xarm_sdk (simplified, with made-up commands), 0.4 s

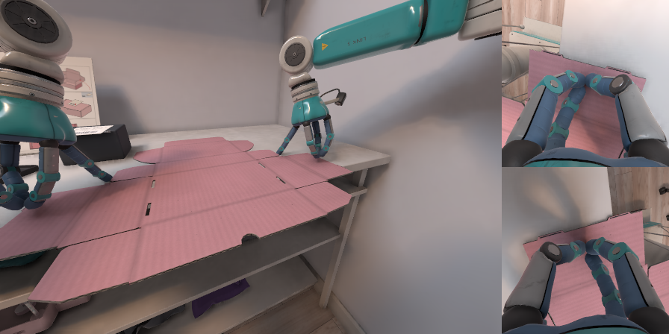R 469 -326 825, -27 -20 -94, -59 81 0, 4, tips 0 -8 123, 9 0 124, 0 9 123, -100 0 105. L 448 175 826, -29 20 -93, 55 84 1, 4, tips 0 9 123, 9 0 124, 0 -9 123, -102 0 103. Base. Head -21 23. Camera 164 -33 953, 86 -33 -39, -36 -93 0
right.set_servo_cartesian([468.9, -326.3, 825.1, -179.9, -19.6, -143.9])
right.set_gripper_position(25)
right.move_thumb(0.0, -8.4, 123.4)
right.move_index(9.2, 0.0, 123.6)
right.move_middle(0.0, 8.7, 123.4)
right.move_ring(-99.9, 0.0, 104.9)
left.set_servo_cartesian([448.0, 175.4, 826.3, 179.5, -20.9, 147.1])
left.set_gripper_position(29)
left.move_thumb(0.0, 8.9, 123.2)
left.move_index(9.2, 0.0, 123.6)
left.move_middle(0.0, -8.9, 123.4)
left.move_ring(-101.8, 0.0, 102.7)
base.move(0.0, 0.0, 0.0)
head.move(-21.3, 23.2)

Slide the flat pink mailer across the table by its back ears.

right.set_servo_cartesian([469.2, -325.1, 832.8, -180.6, -20.7, -142.7])
right.set_gripper_position(21)
right.move_thumb(0.0, -8.6, 123.7)
right.move_index(8.0, 0.0, 123.7)
right.move_middle(0.0, 8.0, 123.7)
right.move_ring(-100.6, 0.0, 104.1)
left.set_servo_cartesian([449.0, 176.2, 835.9, 179.7, -21.9, 146.9])
left.set_gripper_position(25)
left.move_thumb(0.0, 8.7, 123.1)
left.move_index(8.3, 0.0, 123.1)
left.move_middle(0.0, -8.3, 123.1)
left.move_ring(-101.6, 0.0, 102.8)
base.move(0.1, 0.0, 0.0)
